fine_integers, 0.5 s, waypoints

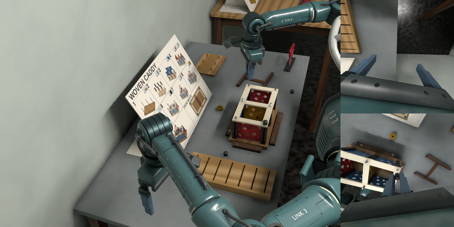R 475 -255 155, 0 0 -100, 66 -75 0, 14. L 418 398 214, 0 0 -100, 0 100 0, 110. Base. Camera 31 855 954, 46 -62 -63, -83 -55 -8
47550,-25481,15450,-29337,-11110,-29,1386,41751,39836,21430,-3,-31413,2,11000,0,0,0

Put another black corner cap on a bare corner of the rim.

47558,-25548,14861,-29359,-11085,-10,34,41752,39846,21433,-3,-31414,3,11000,0,3,0
